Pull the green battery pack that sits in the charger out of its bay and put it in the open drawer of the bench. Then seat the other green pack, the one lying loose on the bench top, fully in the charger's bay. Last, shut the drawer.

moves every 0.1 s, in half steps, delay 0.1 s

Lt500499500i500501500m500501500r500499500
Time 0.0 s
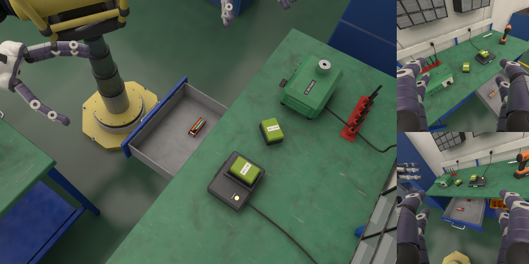C562 R407701397593537492478534409202t529383735i529616735m471616735r471384735e233737399 L560691477534545417406509467202t529617735i529383734m471383734r471617734e577739614

L505504496t500488500i500512500m500512500r500488500
L510512490i500512500m500512500r500488500
L521526475t500490500i500511500m500511500r500489500
L534536462t500494500i500511500m500511500r500489500
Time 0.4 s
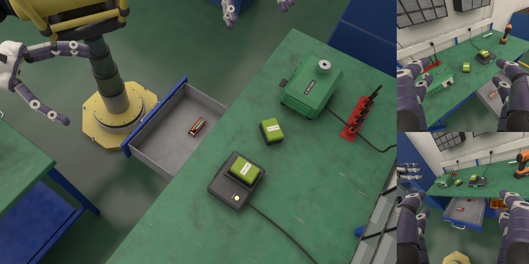C562 R407701397593537492478534409202t529383735i529616735m471616735r471384735e233737399 L562693475534545417406509467185t529605735i529395735m471395735r471605735e577740613

L543548448t500495500i500511500m500511500r500489500
L550558437500498500500t500494500i500511500m500511500r500489500
L550562429501496502500t500493500i500511500m500511500r500489500
L547560424501496502500t500492500i500511500m500511500r500489500
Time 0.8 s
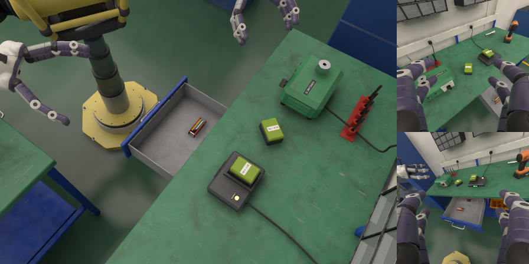C562 R407701397592537492478534409202t529383735i529616735m471616735r471384735e233737399 L571704463534547418406509466163t529597735i529408735m471408735r471592735e576745612

L532546438501498502500t500492500i500511500m500511500r500489500
L518528462498498501500t500492500i500511500m500511500r500489500
L507512479t500491500i500511500m500511500r500489500
L503510482498500501500t500491500i500512500m500512500r500488500
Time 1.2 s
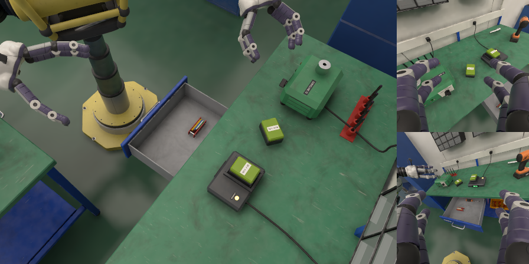C562 R407701397592537492478534408202t529383735i529616735m471616735r471384735e233737398 L578713451535549420407508464138t529586735i529423735m471423735r471577735e577734615

L507512479t500491500i500512500m500512500r500488500
L507510484500498500500t500490500i500505500m500505500r500495500e503494495
L506512482t500490500i500504500m500504500r500496500e508532465
L507512477501500502500t500490500e511546456
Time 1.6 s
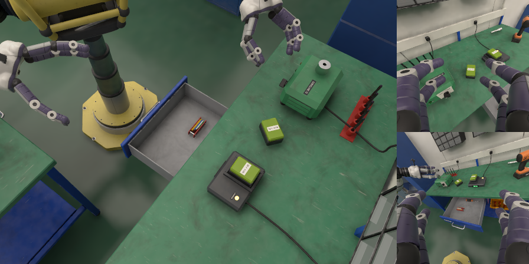C562 R407701397592537492478534408202t529383735i529616735m471616735r471384735e233738398 L579716448536549420407508463114t529574735i529434735m471434735r471566735e577729616

L508512478501498502500t500501500i500503500m500503500r500497500e508540455
L507514474501496502500t500495499i500513499m500513499r500487499e508546443
L509524460503496503500t500497500i500504500m500504500r500496500e507554420
L509532447505494503500t500488499i500511499m500511499r500489499e508556404
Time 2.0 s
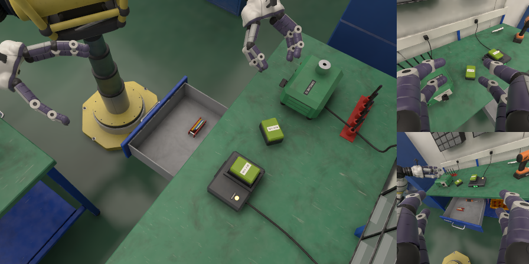C562 R407701397592537492478534408202t529383735i529616735m471616735r471384735e233737398 L581719442536550421408506462100t529567734i529442734m471442734r471558734e579739605

L509532441507492505500t500498500i500494500m500494500r500507500
L505534429508490507500i500493500m500493500r500507500
L501540412509488508500
L495544398510484510500
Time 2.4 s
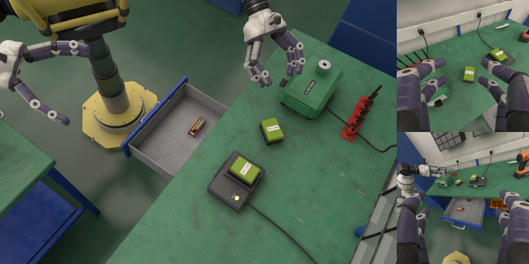C562 R407700397592537492478534408202t529383735i529616735m471616735r471384735e233737398 L582727428537557426409504458100t529563734i529438734m471438734r471562734e579750583

L486538396512482511500
L475530399513482513500
L470528399514480512500
L464524398516480513500e452490344
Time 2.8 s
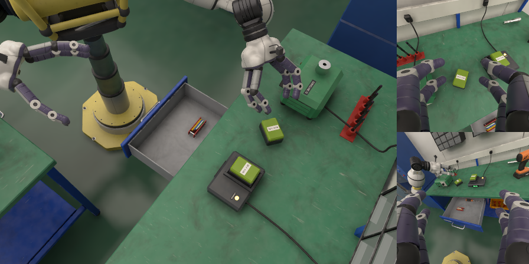C562 R407701397592538492478534409202t529383735i529616735m471616735r471384735e233737398 L579736406538567437415499448102t529564734i529436734m471436734r471563734e575754550

L456520397516480513500e443482346
L451516398516478513500e439466357
L448514400516478513500e444436376
L445512400517480515500e451406398
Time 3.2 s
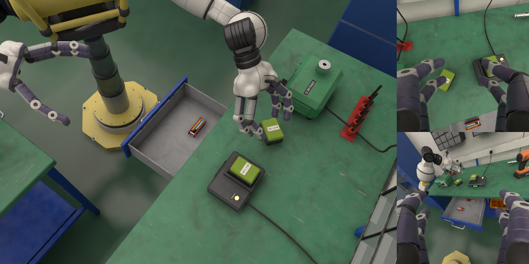C562 R407701397592537492478534409202t529383735i529616735m471616735r471384735e234737398 L569741385538579453424498435102t529564734i529436734m471436734r471563734e562749517

L448512403515480516500e450394409
L451514404513480516500e441396414
L452514405511482514500e432402419
Re500502500 L460522422508484514500e433424433
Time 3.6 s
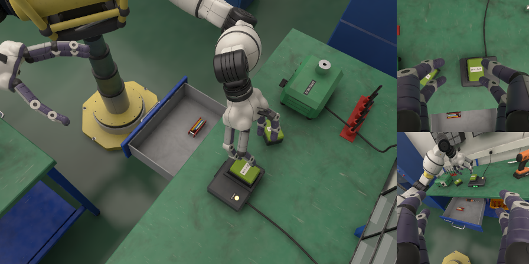C562 R407701397592537492478534409202t529383735i529616735m471616735r471384735e233737398 L557744364535589471436500423102t529564734i529436734m471436734r471563734e549727494

L470534440504488512500e443464448
L485538466499494506500
L494534487
L502522499
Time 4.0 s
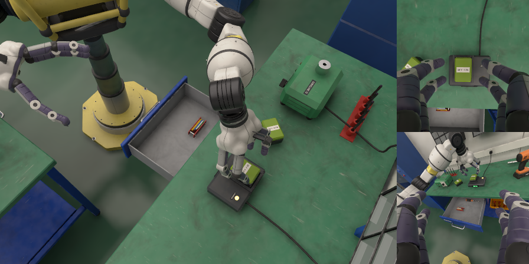C562 R407701397592537492478534409202t529383735i529616735m471616735r471384735e233737398 L551751354531593480443502418102t529564734i529436734m471436734r471564734e534715480

hold
hold
hold
L501510502t500496500i500504500m500504500r500496500
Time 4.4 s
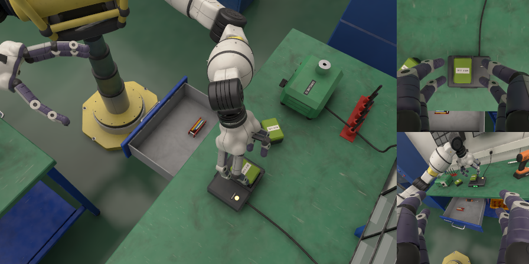C562 R407701397593537492478534408202t529383735i529616735m471616735r471384735e233737398 L551753354531592478442500419102t529564734i529436734m471436734r471564734e536718482

L500522500t500495500i500505500m500505500r500495500
L500538500t500495500i500505500m500505500r500495500
L500548500t500495500i500505500m500505500r500495500
L500550500t500495500i500505500m500505500r500495500
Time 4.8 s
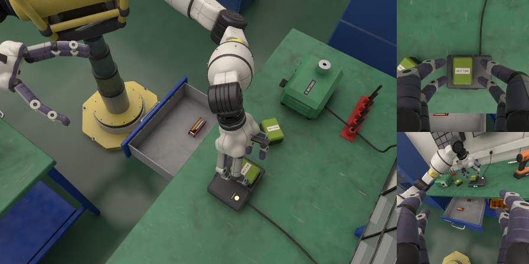C562 R407701397593537492478534409202t529383735i529616735m471616735r471384735e233737399 L551759354531592478442500419092t529559734i529441734m471441734r471559734e537721482

L500542500t500495500i500505500m500505500r500495500
L500530500t500495500i500505500m500505500r500495500
L500518500t500495500i500505500m500505500r500495500
Lt500495500i500505500m500505500r500495500
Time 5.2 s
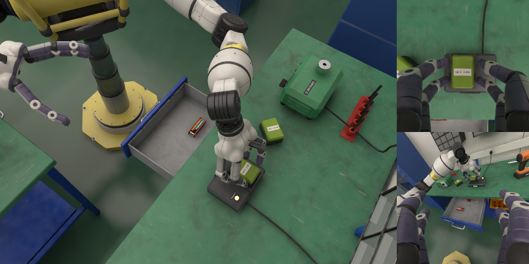C562 R407701397593537492478534409202t529383735i529616735m471616735r471384735e233737399 L551767354531592478442500419080t529552735i529447734m471447734r471553734e538726484

L500502500t500495500i500505500m500505500r500495500
Lt500495500i500505500m500505500r500495500
Lt500495500i500505500m500505500r500495500
Lt500495500i500505500m500505500r500495500
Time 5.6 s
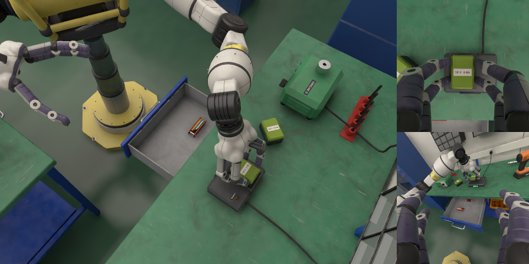C562 R407701397593537492478534409202t529383735i529616735m471616735r471384735e233737399 L551767354531592478442500419067t529546735i529453735m471452735r471547735e539726484

Lt500495500i500505500m500499500r500499500
Lt500497499i500504499m500505499r500495499
Lt500490497i500515496m500516496r500484496
Lt500483495i500526493m500528493r500474493
L500496500t500480494i500529491m500530491r500471491
L500490500i500528492m500529492r500471492
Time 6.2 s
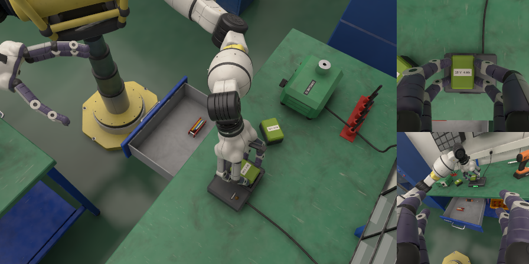C562 R407701397593537492478534409202t529383735i529616735m471616735r471384735e233737399 L551768354531592478442500419060t529542734i529457734m471455734r471545734e539726484

L500476500
L498462501
L498452501
L499450498
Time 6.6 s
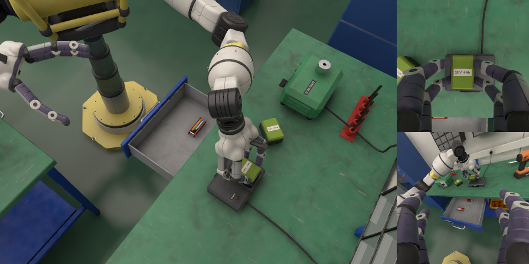C562 R407701397593537492478534409202t529383735i529616735m471616735r471384735e233737398 L551762354531592478442500419060t529542734i529457734m471455734r471544734e538724483

L500460500
L498470501
L498484501
hold
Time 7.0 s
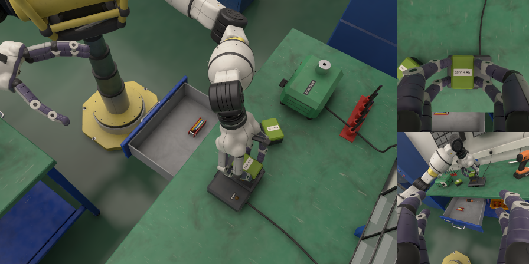C562 R407701397593537492478534409202t529383735i529616735m471616735r471384735e233737399 L551755354531592478442500419060t529542734i529457734m471455734r471544734e537719482

hold
hold
L491496508
L480498516
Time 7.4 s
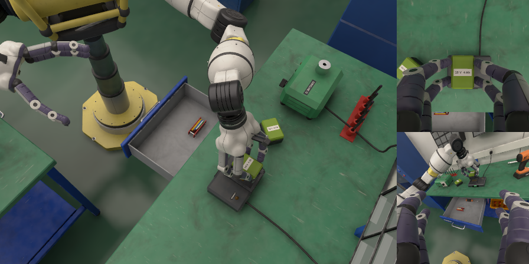C562 R407701397593537492478534409202t529383735i529616735m471616735r471384735e233737398 L551755354531592478442500419060t529542734i529457734m471455734r471544734e537719482

L461500529
L446500541e518526516
L430500554e526516526
L418502561e532482531
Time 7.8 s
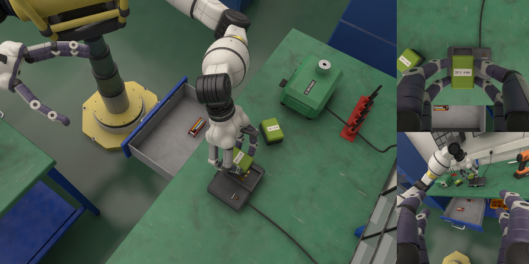C562 R407701397593537492478534409202t529383735i529616735m471616735r471384735e233738398 L542755361532592476442499419060t529542734i529457734m471455734r471544734e541723486

L416500562e533450538
L415504563e528440534
L413502565e523430535
L415502566505502506500e514440524
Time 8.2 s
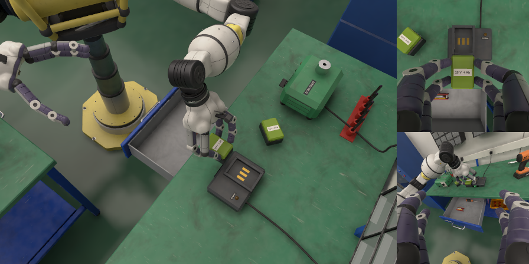C562 R407701397593537492478534409202t529383735i529616735m471616735r471384735e233738399 L523757375534591475442499419060t529542734i529457734m471455734r471544734e549716494

L415500566e510442522
L416506565e505452516
L421520561e500460510
L424540556e498478504
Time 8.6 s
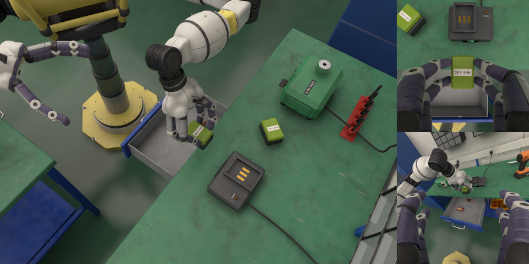C562 R407701397593537492478534408202t529383735i529616735m471616735r471384735e233738399 L505759389533591475441499419060t529542734i529457734m471455734r471544734e552704499

L444564542
L464588529
L484602513
L495604504
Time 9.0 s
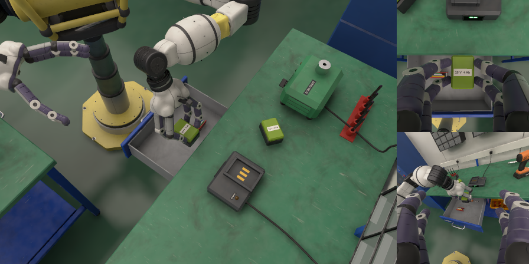C562 R407701397593537492478534409202t529383735i529616735m471616735r471384735e233738398 L494775397532592476441499419060t529542734i529457734m471455734r471544734e552705499

L498602501
L498602501
L500600500
Re498500501 L500596500e503544500
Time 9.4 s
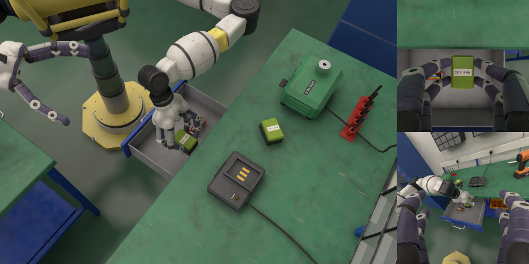C562 R407701397592537492478534409202t529383735i529616735m471616735r471384735e233738398 L494798398531592477441500419060t529542734i529457734m471455734r471544734e553717498

L500582500e500536500
L498566501e504530505
L500546503
L500528500
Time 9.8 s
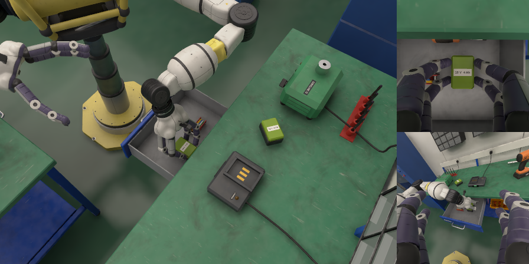C562 R407701397592537492478534409202t529383735i529616735m471616735r471384735e233738399 L494816398531592478441500419060t529542734i529457734m471455734r471544734e552726498

L498514501
L498508501
hold
hold
hold
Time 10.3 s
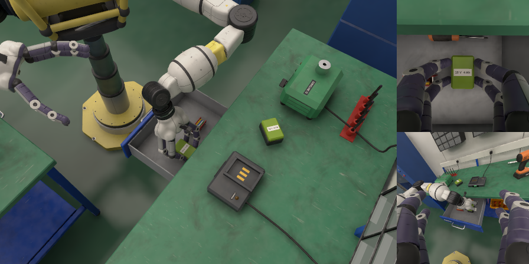C562 R407701397593537492478534409202t529383735i529616735m471616735r471384735e233738399 L494819397531592477441500419060t529542734i529457734m471455734r471544734e552728498

L501500502t500490498i500514497m500515497r500485497
L501498502t500499500i500501500m500501500r500499500
Lt500502500i500498500m500498500r500502500
L500498500t500504500i500496500m500496500r500504500
L500498500t500511500i500490500m500490500r500509500
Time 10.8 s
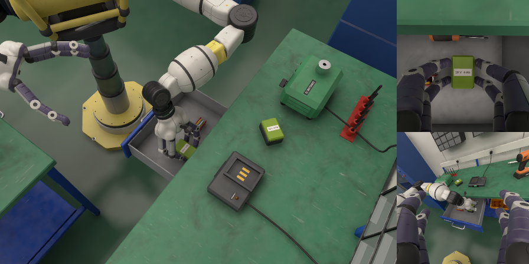C562 R407701397593537492478534409202t529383735i529616735m471616735r471384735e233738399 L494818398531592477441500419065t529545735i529455734m471453734r471547735e553728498

Lt500521500i500481500m500481500r500519500
Lt500516500i500485500m500486500r500514500
Lt500508500
Lm500499500
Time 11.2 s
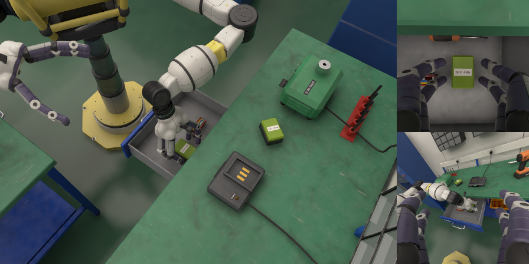C562 R407701397593537492478534409202t529383735i529616735m471616735r471384735e233738398 L494818398531592477441500419100t529564735i529438734m471437734r471563735e553728498

L500498500
L500488500
L500476500
L500454500500502500500
L500432500
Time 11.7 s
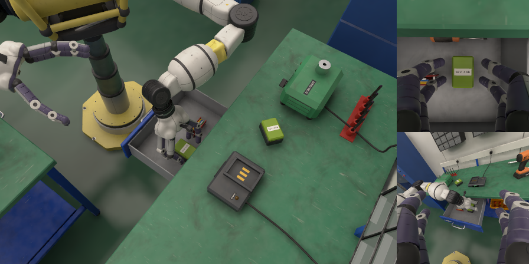C562 R407701397593537492478534409202t529383735i529616735m471616735r471384735e233738398 L494816398531592477441499419102t529564735i529437734m471436734r471563735e553727498

L500412500500504500500
L503400500
L509394498500506500500
L516396500503508500500e507442515
